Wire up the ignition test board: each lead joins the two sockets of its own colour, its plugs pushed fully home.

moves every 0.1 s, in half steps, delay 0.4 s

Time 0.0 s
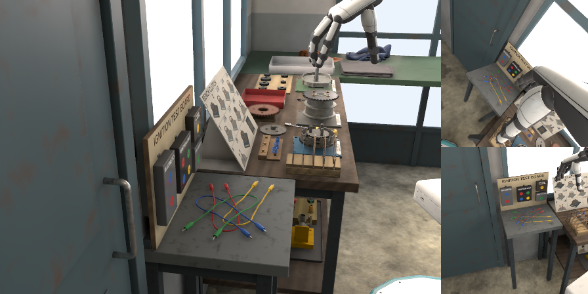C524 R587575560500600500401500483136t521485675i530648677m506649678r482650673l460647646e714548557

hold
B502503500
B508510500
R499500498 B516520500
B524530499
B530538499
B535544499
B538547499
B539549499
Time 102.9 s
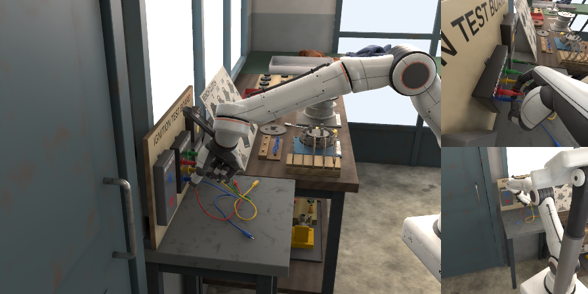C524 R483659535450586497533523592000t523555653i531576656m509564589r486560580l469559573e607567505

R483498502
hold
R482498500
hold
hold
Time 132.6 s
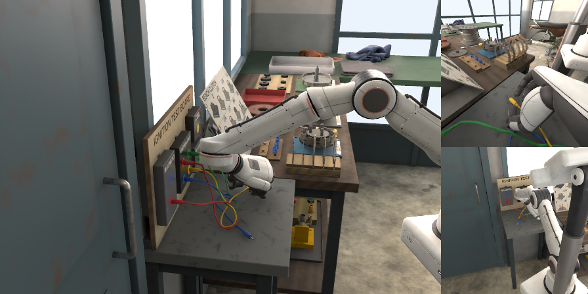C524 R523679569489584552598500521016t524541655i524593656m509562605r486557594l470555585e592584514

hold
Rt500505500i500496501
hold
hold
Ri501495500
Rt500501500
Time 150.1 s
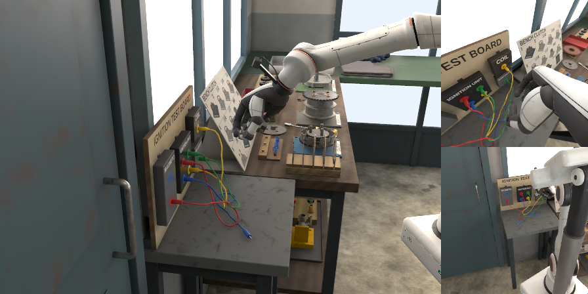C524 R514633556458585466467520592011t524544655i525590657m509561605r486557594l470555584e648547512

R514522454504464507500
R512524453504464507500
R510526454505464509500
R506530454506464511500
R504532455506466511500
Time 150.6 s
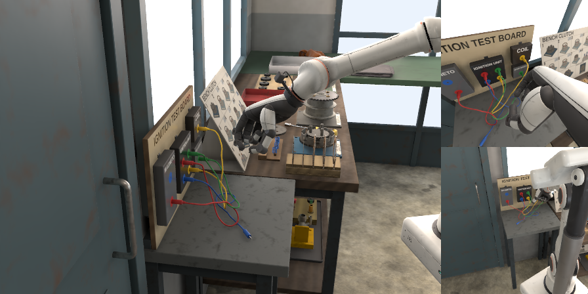C524 R519638543466584458437512577011t524544655i525590657m509561605r486557594l470555584e655546509

R504534455507466510500
R502538456507466510500
R498542456507466510500
R497546459506466508500
R495552460506466508500
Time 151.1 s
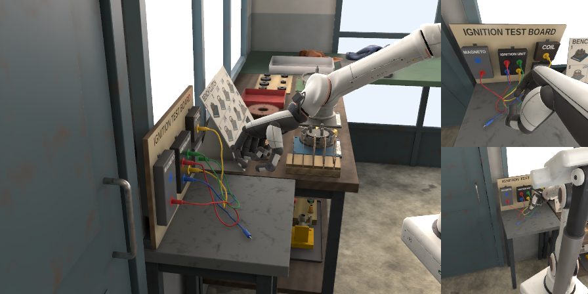C524 R522647531473585455415502553011t524544655i525590657m509561605r486557594l470555584e654546510

R494556463507466510500
R493556470507470510500
R495552478506474508500
R494544485505482504500
R496532493503490501500
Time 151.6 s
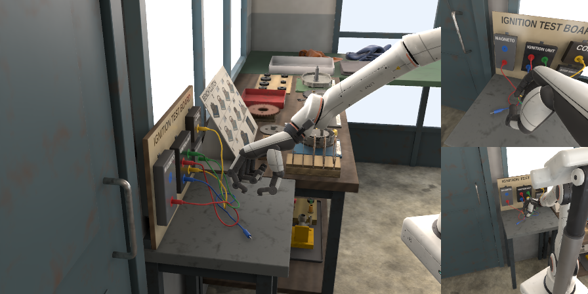C524 R522660520482588455403492523011t524544655i525590657m509561605r486557594l470555584e645548513

R500520496
hold
hold
hold
hold
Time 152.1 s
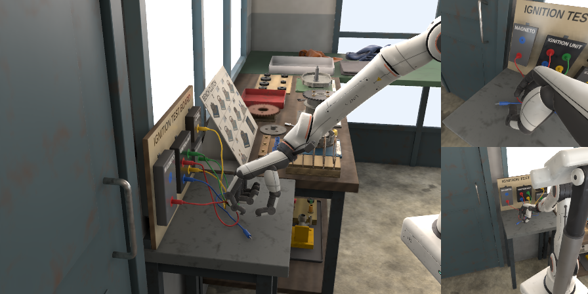C524 R521673516487589457401487504011t524544655i525590657m509561605r486557594l470555584e634552518

hold
R498498501
hold
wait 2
R496506488501494502500
R488514477501488502500
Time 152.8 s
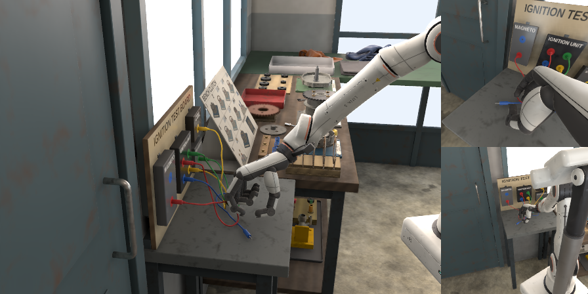C524 R521673516487589457401487505011t524544655i525590657m509561605r486557594l470555584e633552518

R483520473500488500500
R484522474498490501500
R491524482498494501500
R497526490
R501522497
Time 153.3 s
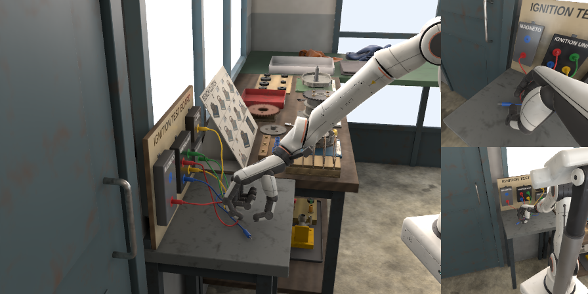C524 R519675512489589457401487499011t524544655i525590657m509561605r486557594l470555584e631554518

R503516501
hold
R502504499
Rt499498501
hold
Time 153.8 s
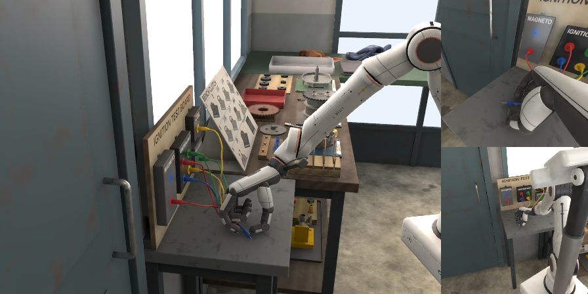C524 R517682509490589456401487495011t524544654i525590657m509561605r486557594l470555584e624557520

Rt499501501i500497499
Rt499504501i501494500
hold
Ri501495500
Rt499502501i500495500
Ri500495500
Rt499502501i500495500
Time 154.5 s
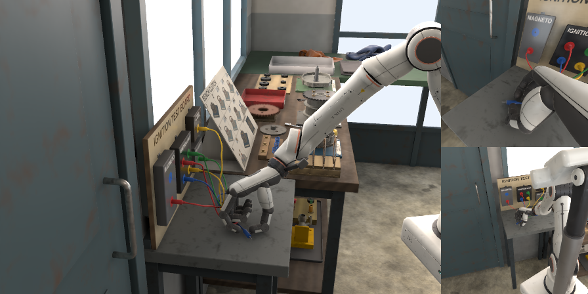C524 R517682509490589456401487495006t525547654i525586657m509561605r486557594l470555584e624557520

Rt499503501i501494500
Rt499504500i501494499
Rt499500500i500498499
Rt499503499i500496498m500500498r500500498l501500499
Rt500505498i501494497m500499495r500500496l501501496
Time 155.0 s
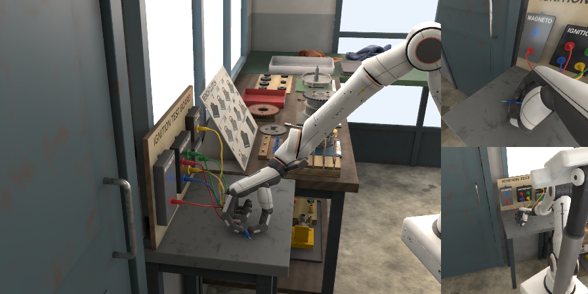C524 R517682509490589456401487495000t525550654i526580657m509562605r486557594l470555584e624557520

Rt499506498r500500496
Ri501494497m500500495r500500496l501501496
Rt499507498i501494497m500500495r500500496l501501497
Rr500500496l501501497
Rm500500496r500501496l500501497
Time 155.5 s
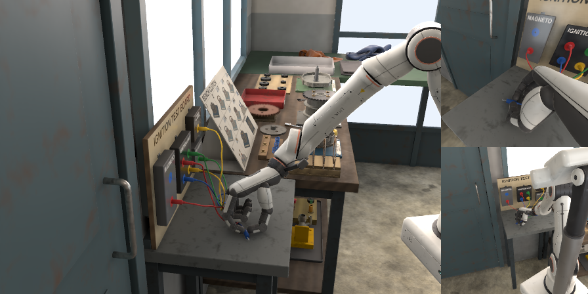C524 R517682509490589456401487495000t526551654i526577657m509561602r486557591l470556582e624557520

Rt500507497m500500496r500501496l500500497
Rm500500496r499501496l500501497
Rm500500496r499501496l500501497
hold
Ri501493497m500502498r500502498l500501498
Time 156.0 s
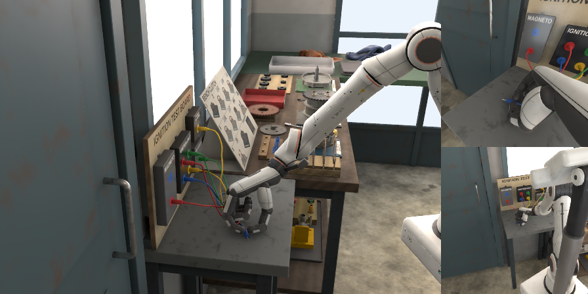C524 R517682509490589456401487495000t525551655i526577657m509561596r486557585l470558577e624557520

R502504499499500494500
R502504499500500482500m500502498r500502499
R502500499501500481500
R502492499r499502499
R502478499
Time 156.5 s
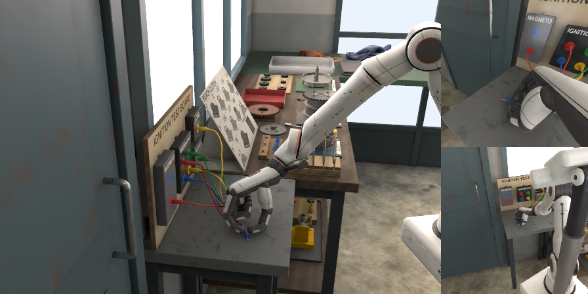C524 R517682509491589456401487495000t525551655i526577657m510562590r486559581l469559573e624557520

R500460500501502502500t500505498i501495497
R497448499497506499500t500504499i501496498m500500502r500500501l500499501
R494440497493514495500m500499503r500499502l501499502
R489438497489522488500m500499504r500499503
R487440496489528483500t500505497i501495497m500500502r500499501
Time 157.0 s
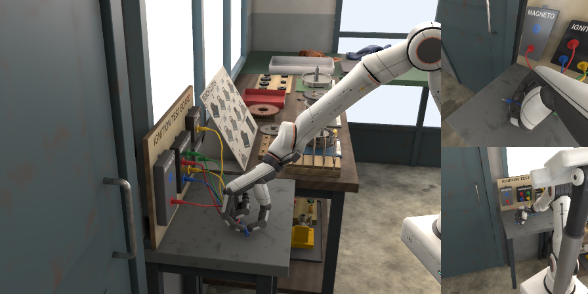C524 R517679509499590456400496496000t525551655i526577657m510564589r485561580l469559572e624557519

R485448497490530480500t500506497i501494497m500501499r500500499
R484452495490532480500r500501498l500501499
R484456495493532481500t500507497i501493496m500501498r500501498
R484462495494532480500m500500498l500501498
R484466495496532479500r500501498
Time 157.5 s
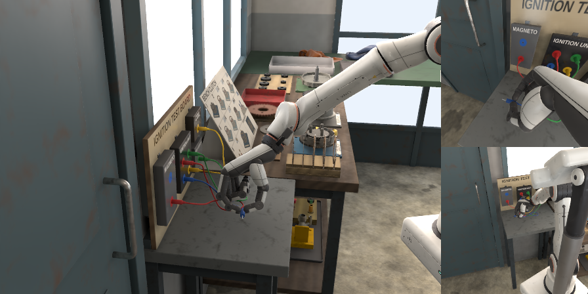C524 R514664508498586449401506514000t525551655i526577657m510563592r486560582l469558574e632553515

R484470495497532481500
R484472495500532482500
R484474495501534484500
R484476495501534484500
R484478495503534485500
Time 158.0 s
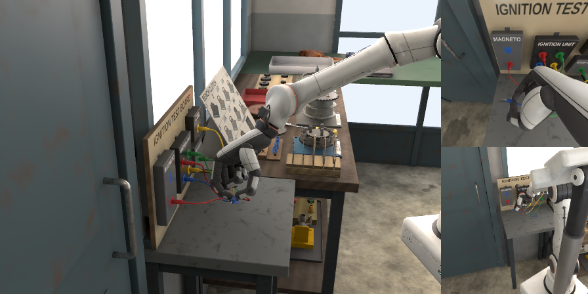C524 R509653506497583444413525542000t525551655i526577657m510564589r486561580l469560572e635551512

R484480495504534487500
R486482494504534487500
R486484494505536488500
R484484495506536490500
R483486493506536490500
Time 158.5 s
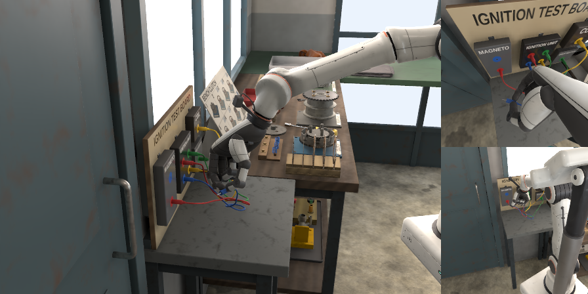C524 R504647505492584446436537567000t525551655i526577657m510564589r486561579l469560572e633552509

R481488494507536492500
R481488494506536495500
R482488496507536496500
R479490495508536498500
R479492495508536498500
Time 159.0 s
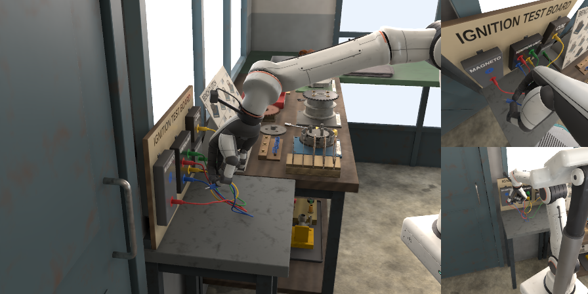C524 R498643504483588455466538586000t525551655i526577657m510564589r486561579l469560572e628554506

R477492494507536501500
R473492496508536503500
R474496498508532503500
R475498500506526503500
R476498501505520504500
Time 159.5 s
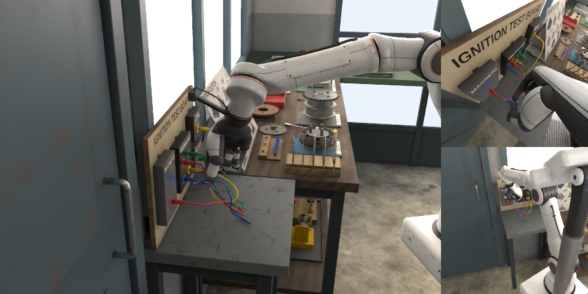C524 R491640504471591470499531595000t525551655i526577657m510564589r486561579l469560572e619559501

R478498505502510504500
R484498504
hold
Rt499506497i501494497
R503498501t499504498i501496498m500500501r500499501l501499501
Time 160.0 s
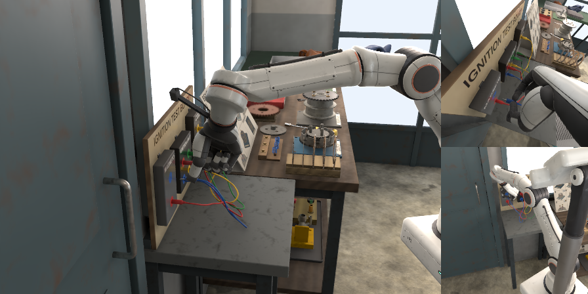C524 R483639504463591484522526594000t525551655i526577657m510564589r486561579l469560572e608567497

Rm500499503r500499503l501499503
Rm499499504r500499504
Rm499499504l501499503
hold
R496498502501502502500
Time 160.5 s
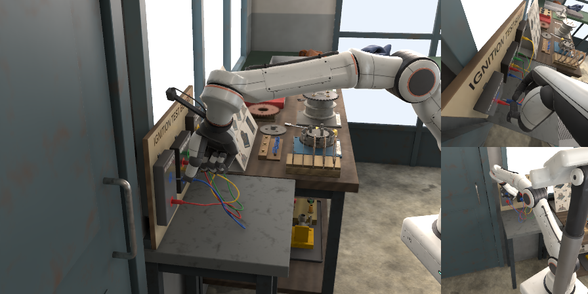C524 R482639504462591484522526594000t525551655i526577658m510564590r486561580l469559572e606569497

R490500503500508504500
R488500504
R488498504t500504498r500499501
R493498504m500500501
R495498503
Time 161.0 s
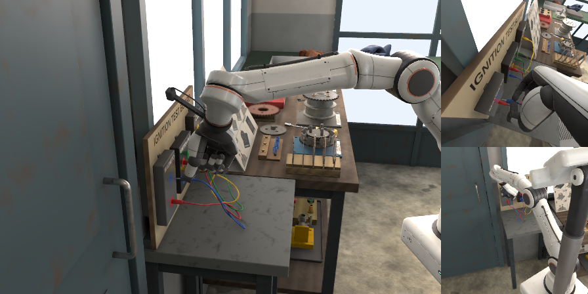C524 R481639505461591485523526594000t524551655i526577658m509562594r486560584l470558576e605569497

R495496503
R496498502
R498498501
hold
hold
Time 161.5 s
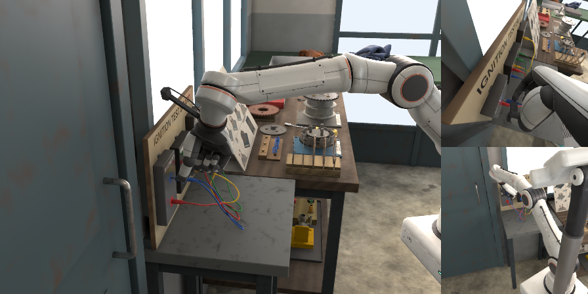C524 R478639505460591485525526593000t525551655i526577658m509562595r486559584l470558576e602572497

R501498502501502502500
R502498499502502504500t501506498i501493497l500500501
R501498497501502506500t501509496i501490495m500501499r499500499l501500500
Rt502510495i502489494m500501497r499501497l500501498
Rt501511495m500501497l500501497
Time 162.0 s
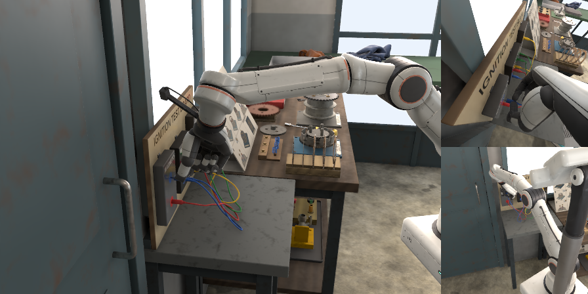C524 R477639505460590485525526593000t524551655i526577658m509562595r486559584l470558576e602572497

R498498501m500501497r500501497
R496498502t501513494i502488493m500501497r500501497l500501498
R495498503t502515493i503486491
R493498504t502517492i503484490
R495498503t502518491i503482489r500501499
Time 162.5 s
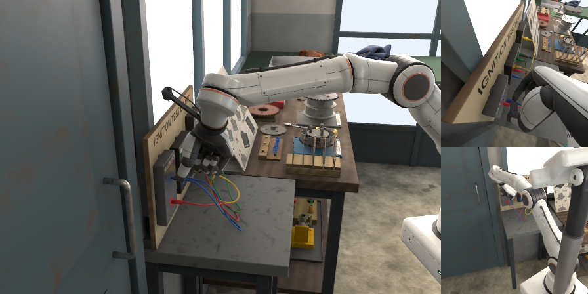C524 R477639505457589486526526593000t525551655i526577658m509563592r485560582l469559574e603571496

Rt503520490i501480487
Rt505520489i499479486
hold
hold
hold
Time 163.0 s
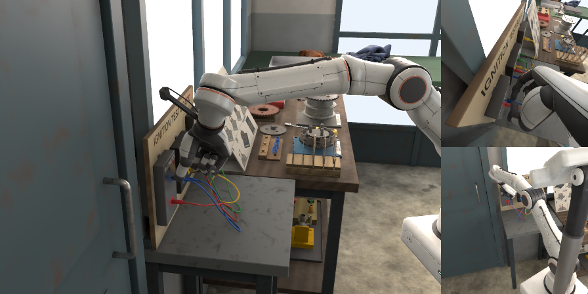C524 R475639506457589487526526593000t523553655i530577658m509564589r486561580l468560572e601573496

R503498501500502500500
R501500502t504514493i503486491
Rt501503498i501496498
R499498503t500499500i499501500
Rt499498500i498502500
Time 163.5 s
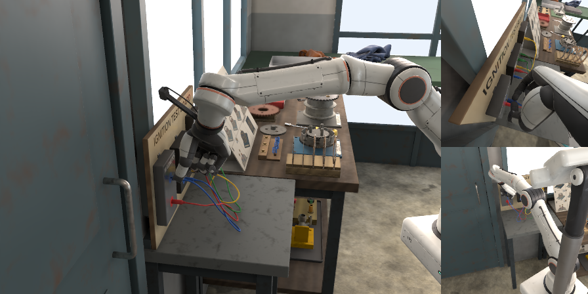C524 R475639505457589487526526593000t523552655i526577658m509564589r486561579l468560572e601573496

R504498500501500502500t500497500i499503500
R510502497503504505500t500497500i499503500
R516504496503508510500t501495500i499507499m500499504r500499502l500499502
R516506496504510512500t501498500i499505499m500498509r500500505l501497507
R514506497505508509500t502500500m500497511r500498505l501498505
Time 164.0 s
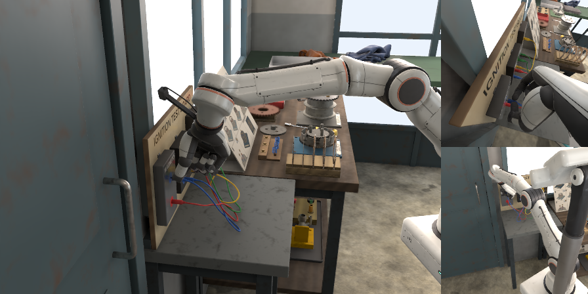C524 R475639505457589487526526593000t522551655i527578658m509564589r486561579l468560572e601573496

R508502498503504505500t501502500m500499510r500497509l501498507
R504498500i500499499m500500507l501499506
Rm500500503r500501505
Rm500501503r500500503
Rr500500503l501500502
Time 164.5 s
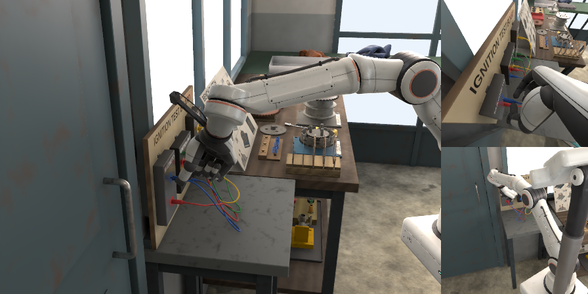C524 R478641505449586493530525592004t524548655i525585657m509561599r486560585l469557578e606569495

Rr500499502
Rr500499502
R504498503
hold
hold
Rt500501500i500499500
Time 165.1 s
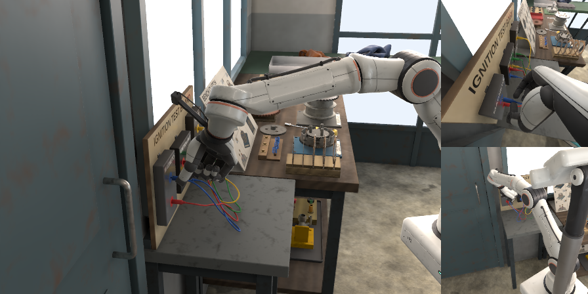C524 R478640504449586493530526592003t524549655i525585657m509562605r486558593l470556585e606568495

Rt500505500i500495500
hold
Rt500505500i500495500
Rt501498500i501495500
R501500502i501495500
Ri501494499
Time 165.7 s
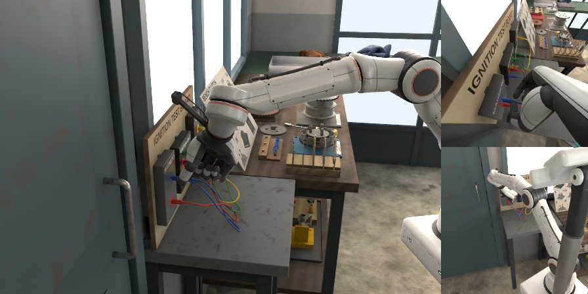C524 R478640505449586493530526592002t524550655i525584657m509562605r486557594l470556585e606568495

Rt500506497i500496497m500500499r500500499l500500499
Rt501514494i501492494m500500496r500500496l500500496
Rt501516493i502489493m500499495l501500496
Rt502514494i502489494m500500495r500500496l501501496
Rm500500495r500500496l501501496
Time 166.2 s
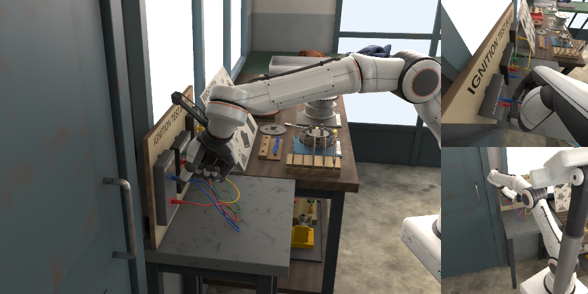C524 R478641505449586493530526592000t525550655i527577657m509562605r486557594l470556585e606568495

Rt502514493i502488493m500500496r500500496
R501498502t503515493i503487493m500500496r500501496l500501497
R499496503t503516492m500500496r500501497l500501497
R495496503
R489494501t503517491i501485491m500501497r499501497l500501498
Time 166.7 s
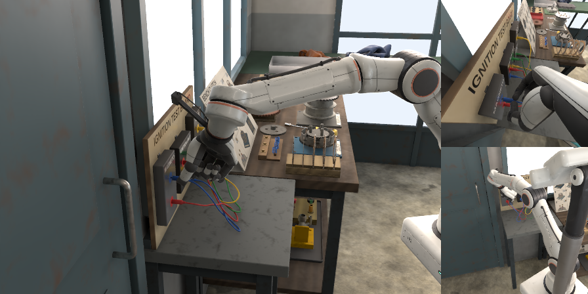C524 R478641505449586493530526592000t524553655i526576656m509562599r486557589l470557580e606568495

R485494501
R480494501
R482494500t504518490i498484490m500501498r500502498l500500499
R480494501
R480494501i499482490l500500499
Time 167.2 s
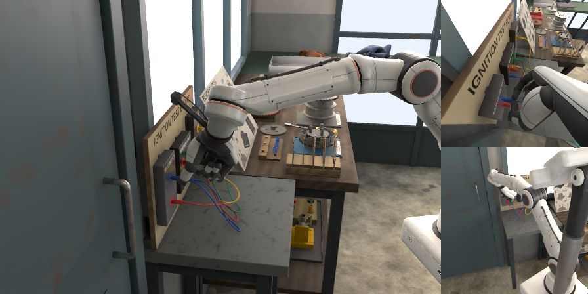C524 R478641505449586493531526592000t523554655i530577656m509562593r486558584l470558575e606569495

R485494501
Rt507519490i503482490m500500499r499501498l500501499
hold
hold
hold
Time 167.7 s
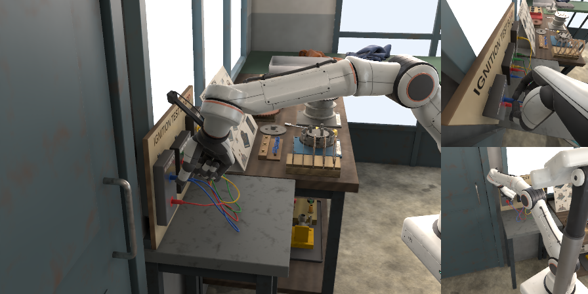C524 R476640505449586493532526591000t520556654i527577655m509564591r486560581l469559574e604571495

R494496501t506517491i502483491m500500499r500501499l501500499
R503498501t506512494i502487494
R505498502t505509496i500491496
R504498500t504507497i499493497
Rt503505498i499494498
Rt503504498i500496499
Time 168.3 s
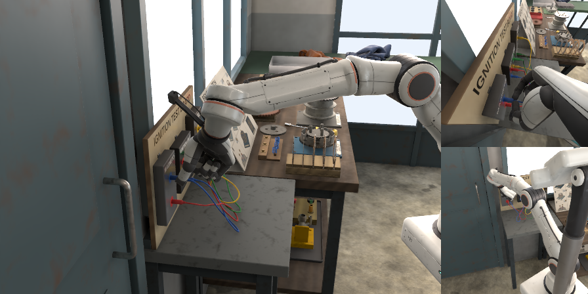C524 R476640505448585494531526591000t521556654i528577656m509564589r485561579l468560572e604570495

Rr500500501l501500501
R503498501t503504498i500497499m500500502r500500502l501499502
Rt502503498m500500503r500499502
Rt502498500i500504500m500499506r500498503l501498503
Rt501488500i498515501m500499506r500497505l501499505
Rt501484499i498518500m499499511r500498510l501497509
